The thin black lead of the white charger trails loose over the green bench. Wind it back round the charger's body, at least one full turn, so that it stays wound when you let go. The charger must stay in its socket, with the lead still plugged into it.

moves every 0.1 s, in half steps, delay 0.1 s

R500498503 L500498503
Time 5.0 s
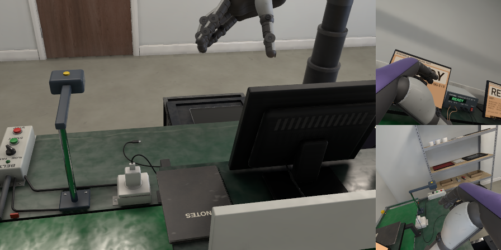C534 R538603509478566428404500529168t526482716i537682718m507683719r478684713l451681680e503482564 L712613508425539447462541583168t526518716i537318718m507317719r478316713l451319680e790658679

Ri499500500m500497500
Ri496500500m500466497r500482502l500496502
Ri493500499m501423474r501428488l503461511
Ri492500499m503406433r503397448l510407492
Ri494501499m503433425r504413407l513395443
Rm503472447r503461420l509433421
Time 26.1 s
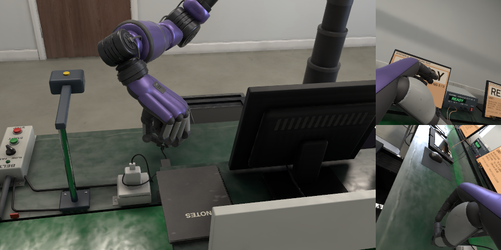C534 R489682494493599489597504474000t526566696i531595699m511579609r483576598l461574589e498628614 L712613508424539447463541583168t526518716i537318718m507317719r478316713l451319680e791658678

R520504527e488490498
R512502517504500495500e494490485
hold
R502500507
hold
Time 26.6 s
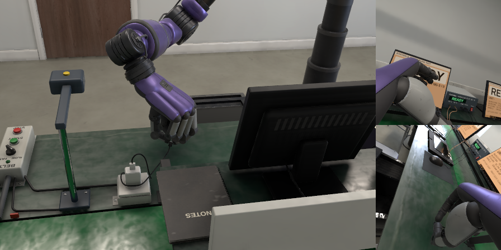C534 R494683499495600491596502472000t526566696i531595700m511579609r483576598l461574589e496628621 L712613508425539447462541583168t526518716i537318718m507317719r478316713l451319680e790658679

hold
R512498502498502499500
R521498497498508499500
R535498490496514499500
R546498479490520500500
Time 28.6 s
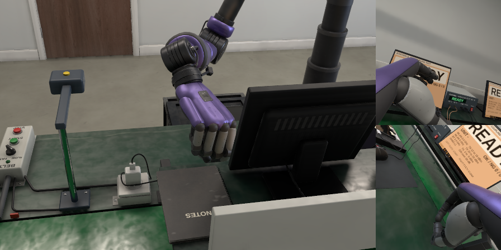C534 R523682472496596472562481424000t526566696i531595700m511579609r483576598l461574589e528651626 L712613509425539447462541583168t526518716i537318718m507317719r478316713l451319680e790658679

R505498504t506526488i506472482
R509498505
R512498507
R512498507
R512498507
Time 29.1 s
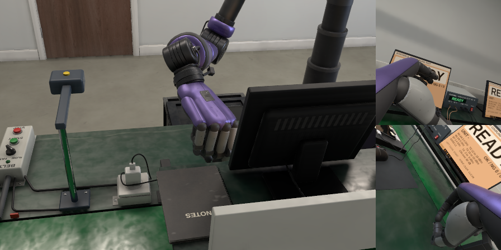C534 R525681472496596472562481424000t527566696i532595700m511579609r483576598l461574589e529652627 L712613508425539447462541583168t526518716i537318718m507317719r478316713l451319680e790658679

R512498507500500500500
R514498509
R514500509
R514500509
R515500507
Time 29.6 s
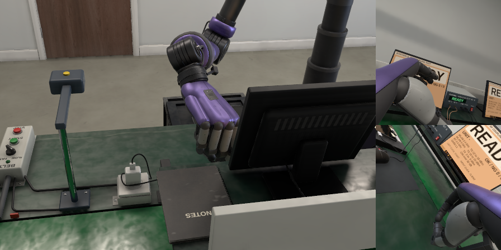C534 R527681474495596472562480424000t527566696i532595700m511579609r483576598l461574589e531653628 L712613509424539447462541583168t526518716i537318718m507317719r478316713l451319680e790658679

R515498507
R514498509
R514498509
R515498507
R515498507
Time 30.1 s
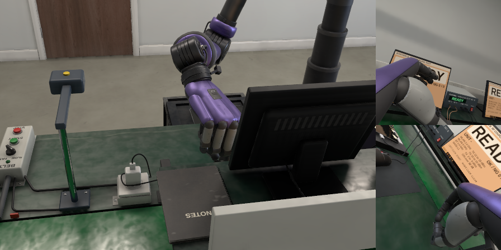C534 R530681475495596472562481424000t527566696i532595700m511579609r483576598l461574589e532653630 L712613509425539447462541583168t526518716i537318718m507317719r478316713l451319680e790658679

R515498507
R514498509499500502500
R514500509
R514500509
R515498507
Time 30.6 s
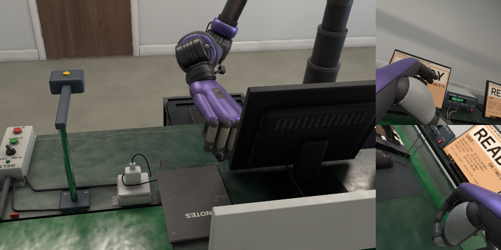C534 R533681476494596471562481424000t527566696i532595700m511579609r483576598l461574589e534654632 L712613509425539447462541583168t526518716i537318718m507317719r478316713l451319680e790658679

R515498507
R514498509
R514498509
R514500509
R515500507
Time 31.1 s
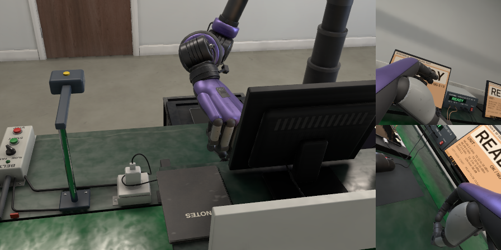C534 R536681477494596471562481424000t527566696i532595700m511579609r483576598l461574589e536655633 L712613509425539447462541583168t526518716i537318718m507317719r478316713l451319680e790658679

R515498507
R514496509
R514498509
R515498507
R515498507
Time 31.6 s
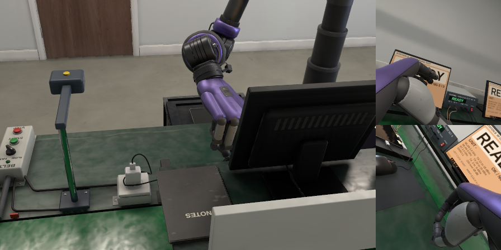C534 R538681479494596471562481424000t525566696i532595700m511579609r483576598l461574589e537656634 L712613509425539447462541583168t526518716i537318718m507317719r478316713l451319680e790658679

R515498507t508525489i506471481
R515498507
R499498502500500500500 L500498503
hold
hold
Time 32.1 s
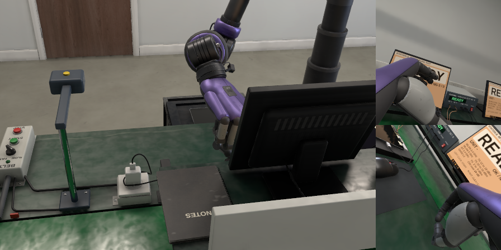C534 R539681479494596471561481423000t524566696i531595700m511579609r483576598l461574589e537656635 L712613508425539447462541583168t526518716i537318718m507317719r478316713l451319680e790658679

hold
hold
hold
R495498512500496500500
R487498523502492501500
R471498538503488503500
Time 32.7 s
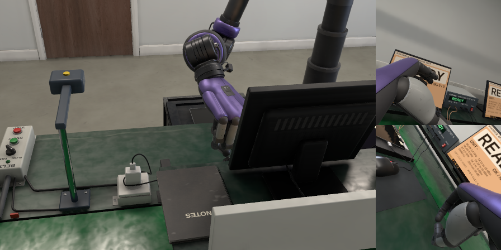C534 R538681480494596471563481425000t524566696i531595700m511579609r483576598l461574589e537656635 L712613508424539447462541583168t526518716i537318718m507317719r478316713l451319680e790658679

R457500552506484505500
R439500564506482505500
R427500572506482505500
R417500572506486505500
R411500567507490504500t510526488
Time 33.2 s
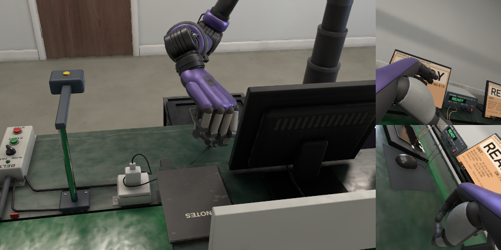C534 R523681497492596473575487435000t524566696i531594700m511579609r483576598l461574589e524651645 L712613509424538447463541583168t526518716i537318718m507317719r478316713l451319680e791658679

R406500557506490502500
R404500550505492504500
R399500544505496504500e455474492
R395500536t510529485i506475483e459474484
R393498526503504503500t508532482i503483490e463476479
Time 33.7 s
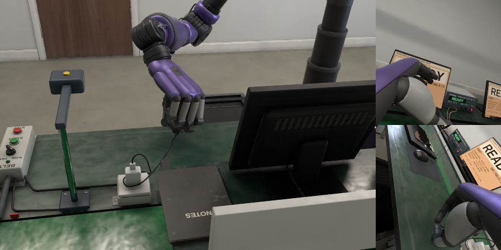C534 R497681511492596473580490441000t528565698i534584693m512579609r483576598l461574589e512644654 L712613509424539447463541583168t526518716i537318718m507317719r478316713l451319680e791658678

R392498517500510500500t504530485i503484492
R394498506498516499500
R397496493496520499500t505529485
R410496480491524498500
R423496470487526500500t505527486i503485492m500500501r499500500l501499501e512510463
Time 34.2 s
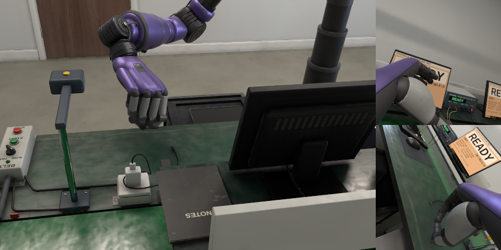C534 R469681512493595470572484432000t528567698i534585694m512579609r483576598l461574589e506639653 L712613509425539447462541583168t526518716i537318718m507317719r478316713l451319680e790658679

R443494469483530499500t504525487i502487493m500501499r499501499l500500499
R456492469481532498500t504520489i502491495m500501496r500502496l499501497
R467494470481532498500t503516491i501495497
R471494466478534498500t503512493i500498499m500501496r500502496l499502497
R475496458476534498500t502507495i500502502m500501496r500501496l499502497
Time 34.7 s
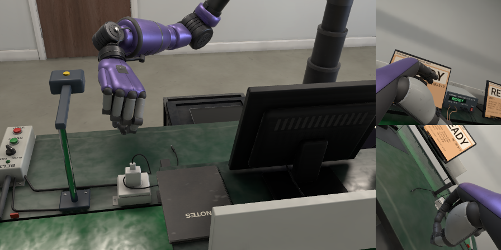C534 R455679502490590458550468419000t528567697i534586693m512580606r483577595l460575586e513645648 L712613509425539447462541583168t526518716i537318718m507317719r478316713l451319680e790658679

R477494450476530498500t501502497i499506504m500502497r500502497l500502498
R479494434479526503500t501501498i499507504m500499504r500500503l502498503
R483494416481522508500m500497510r500498507l503496507
R492494406482518509500m500497512r500497509l503496509e546514416
R503492402484514507500t502509496i502491496m500498510r500497508l502497507e544510412
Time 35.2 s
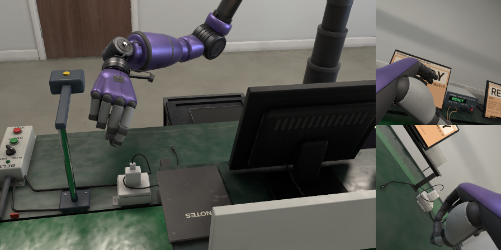C534 R449678483480581445530452418000t529568695i533593697m512578610r483575598l461573589e527652639 L712613509425539447462541583168t526518716i537318718m507317719r478316713l451319680e790658679

R509492401488514508500t503519491i503482490m500499504r500499504l501499504e539504415
R512492404490512510500t504524488i504478486m500500499r500500499l500500499e532498415
R512492404t502518492i501484490m500500495r500501495l500501496e520490413
R512494404498502506500t502512494i500489493m500501495l500501496e504478407
R509494404511498506500t503507497i503493496m500501495r500501496l500502496
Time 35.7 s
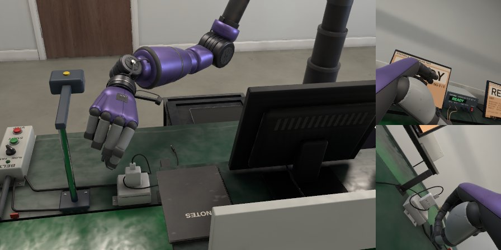C534 R451677455472576442526448419000t528571693i532590695m512577613r483574600l461572591e533652618 L713613509425539447462541583168t526518716i537318718m507317719r478316713l451319680e790658679

R506492404521496507500t502502499i502498498m500501495r500501496l500502497
R508490408526492506500t500497501i498502501m500501495r500501496l499502497
R512492414529488503500t499495501i498505502m500502497r500502497
R516500425527486502500m500500503r500500502l501499503
R519506436524486499500t501502499i501498499m500498508r500498507l502497506
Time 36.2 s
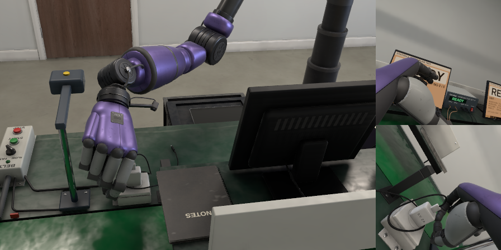C534 R454679428474589462536473411000t528567694i533595697m512580607r484576595l460574587e520631586 L713613509425539447462541583168t526518716i537318718m507317719r478316713l451319680e790658679

R517508454517488498500t500500501i499501501m499497523r500495520l502494517e469418418
R509502474508492499500t501501501i499500501e475436446
R502500494t500500502
Rt500502501m500500503
R502498507496500499500t500503500
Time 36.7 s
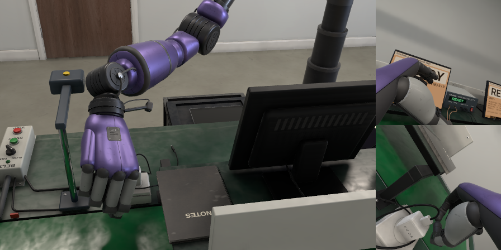C534 R456681421477593471541483411000t529568695i533595698m511576630r484571615l462568604e514618575 L712613509425539447462541583168t526518716i537318718m507317719r478316713l451319680e790658679

Rt501501499i500500499l501500500
Rt502511495i501490494m500500496r499500497l501501497
R500496500t503520490i503481488m500499494r499500495l502501495
Rt503522489i504479487r499500495
R502490501500498500500t503516492i504485491m500500494r500500495l502501496
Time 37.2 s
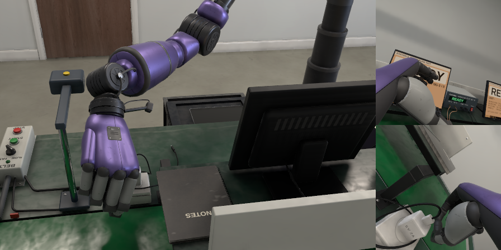C534 R456681421478593470541481411000t529573693i532592696m511575625r483571611l463569600e514619576 L712613508425539447462541583168t526518716i537318718m507317719r478316713l451319680e790658679

R503482503500496500500t502511495i503490494m500500494r500501495l501501496
R506464499503492500500t501506497i501494496m500500494r500501495l501501496
R508444499504486501500t499501499i497499499m500500495r499501495l500501496
R510426503504478501500t499496501i498503501m500500495r499501495l500501496
R514416511504470501500t499494502i499506502m500500495r500501495l500501496
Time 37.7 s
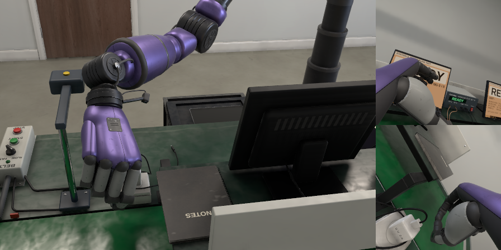C534 R458672421479593470549484414000t529572693i533593696m511576616r483571604l463571594e512616574 L712613508425539447462541583168t526518716i537318718m507317719r478316713l451319680e790658679

R517416524503466500500t500495501m500501496r500502497l500501497
R518426538501464498500t500502499i500498499m500502501r500502500l500500501e481448469
R518436551500464497500t502514494i502486493m500501504r500501503l500499503e485462480
R520444558498466496500t503523490i504477487m500501502r500501501l500500502
R519454565498466496500t502516493i503484491m500500501r500500501l500500501
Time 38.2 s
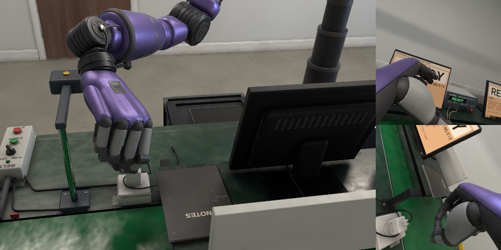C534 R464652430486592463575485435000t529572692i533593695m511577615r483573603l462571593e504609575 L712613508424539447463541583168t526518716i537318718m507317719r478316713l451319680e790658679

R521464572500464497500t501502498i501498497m500500504r500499503l500499503
R524478577503464500500t500486502i499513502m500495508r501496507l501497509
R532494584506464502500t500481504i498519504m499499513r500498512e492490501
R537506587509464502500i497517504m500498507r500499509l501499507e494494501
R541514588513464503500t499492502m500500504r499500504e492494504
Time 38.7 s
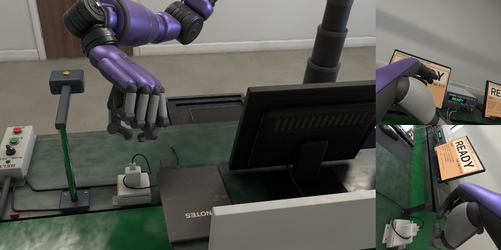C534 R472644450494590456592488463006t529558695i532607697m511574626r484570612l462568602e499613586 L712613508424539447463541583168t526518716i537318718m507317719r478316713l451319680e791658679

R540520587513464506500t500499500i499501500m500502503r499500502l501500502e485492509
R540524587513466506500i500498500m500502503e466480526
R541528588515466504500t500502500i500498500e450468539
R540534590514466501500t500502500e450464539
R538544583514470499500e459468531
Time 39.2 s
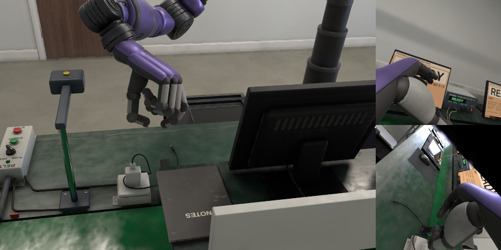C534 R484651474497592462600500493011t529555696i530610698m511576630r483570616l463568604e491615602 L712613509424539447463541583168t526518716i537318718m507317719r478316713l451319680e791658678

R533556574513474497500e465466523
R527564564511476496500t500501500e482480509
R522566555509478495500
R521566546509482495500
R518560538508486496500
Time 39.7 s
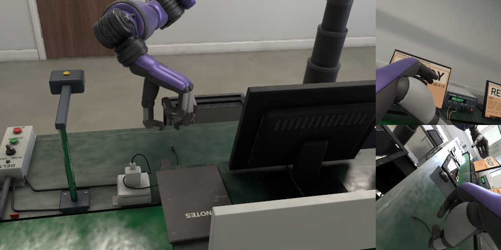C534 R492667492503595469599502516010t529557696i530610698m511576630r483570616l463568604e482612616 L712613509424539447462541583168t526518716i537318718m507317719r478316713l451319680e791658679

R516548531507490498500
R511532522504494498500
R504516514
hold
R502500504
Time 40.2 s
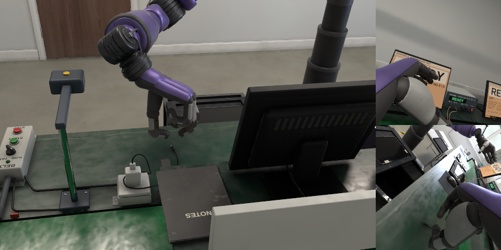C534 R495677498506596472597500522009t529557696i530610698m511576630r483570616l463568604e483614619 L712613509424539447462541583168t526518716i537318718m507317719r478316713l451319680e790658679

hold
hold
R497510503502494501500t500501500
R496524505504490501500e500482453
R496540505506490502500e495476452
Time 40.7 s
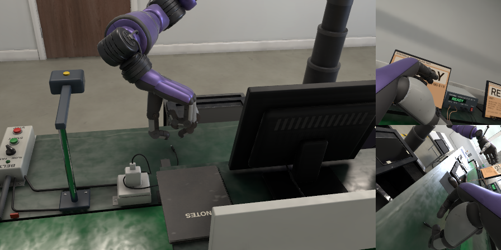C534 R495679498507596474597500526009t529557696i530610698m511576630r483570616l463568604e483613618 L712613509425539447462541583168t526518716i537318718m507317719r478316713l451319680e790658679

R495546506506490502500
R496540507
R499526507
R501512506
R500502503
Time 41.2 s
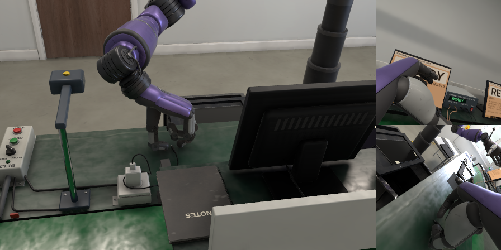C534 R495689499508597478595499531009t529558696i530610698m511576630r483570616l463568604e482611613 L712613509425539447462541583168t526518716i537318718m507317719r478316713l451319680e790658679

hold
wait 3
Rt500502500i500499500
R500500503t500503500i500498500
hold
Rt500502500i500498500
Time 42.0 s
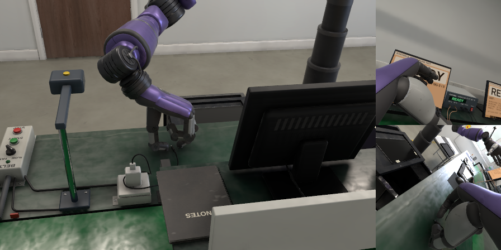C534 R494690499507597478595500531006t529560696i530609698m511576630r483570616l463568604e482611613 L712613509425539447462541583168t526518716i537318718m507317719r478316713l451319680e790658679

Rt500502500i500498500
Ri500498500
Rt500502500i500498500
Rt500502500i500498500
Rt500502500i500498500
Rt500502500i500502500
Rt500502500
Rt500503500
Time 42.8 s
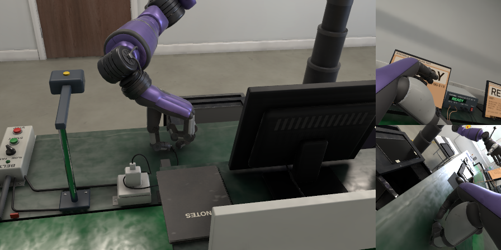C534 R494690499507597478595500531001t529564696i531608699m511576630r483570616l463568604e482611614 L712613509425539447462541583168t526518716i537318718m507317719r478316713l451319680e790658679

Ri499502500
Rt500503500i499502500
hold
Rt500502500i500502500
Rt500502500
Rt500502500i500502500
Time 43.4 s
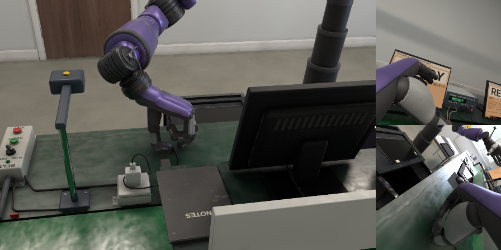C534 R494690499507597478595500531000t529568696i530610699m511576630r483570616l463568604e482611614 L712613509425539447462541583168t526518716i537318718m507317719r478316713l451319680e790658679

Rt500502500
Rt500502500i500502500
Rt500503500
Ri500502500
Rt500502497i500496497m500500498r500500498l500500499
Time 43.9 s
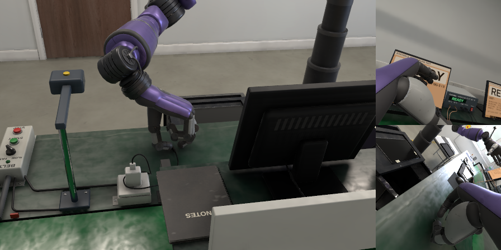C534 R494690499507597478595500531000t530572696i530613699m511576630r483570616l463568604e482611614 L712613509425539447462541583168t526518716i537318718m507317719r478316713l451319680e790658679

Rt500501500i500499500m499500500r500501500l501500500
Ri500498500m500500501r500500501
Rm500500501r500500501
Ri500498500
Ri500498500
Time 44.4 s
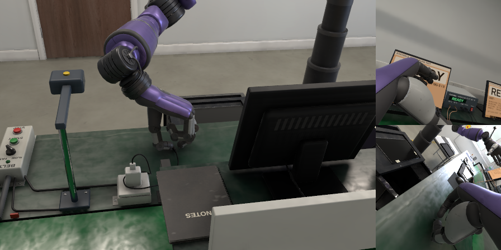C534 R494690499507597478595500531000t530573696i530612698m511576630r483570616l463568604e482611614 L712613509425539447462541583168t526518716i537318718m507317719r478316713l451319680e790658679

Ri500498500
Ri500498500
Ri500498500
Ri500498500
Rt501507497i501495497m500500498r500500498l500500498
Rt502516492i502486492m500500495r500500495l500500496
Rt503524487i504479488m500499494r500500495l501500495
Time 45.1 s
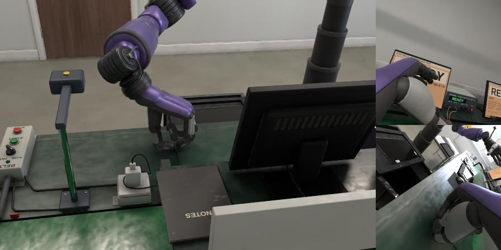C534 R494690499507597478595500531000t530576694i531606697m511576628r483570615l463568603e482611614 L712613509425539447462541583168t526518716i537318718m507317719r478316713l451319680e790658679

Rt503521489m500500494r500500495l501501496
Ri504481491m500500494r500501495l501501496
Ri503480490m500500494r500501495l501501496
Ri503479490m500500495r500501495l501501496
Rt503521489m500500495r500501495l501501496
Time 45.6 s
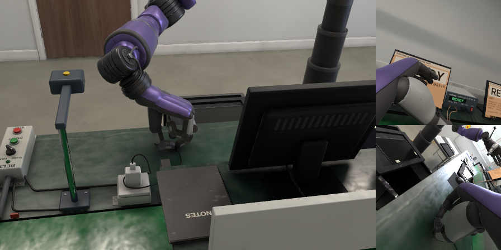C534 R495689499507597478595500531000t530580694i531605696m511576618r483571606l463570596e482611614 L712613509425539447462541583168t526518716i537318718m507317719r478316713l451319680e790658679

Ri504478489m500500495r499501495l500501496
R499496504m500501495r499501495l500501496
R494490508500504500500
R487484513500510500500i504477489m500502497r500502497l500502498
R478472521498520499500
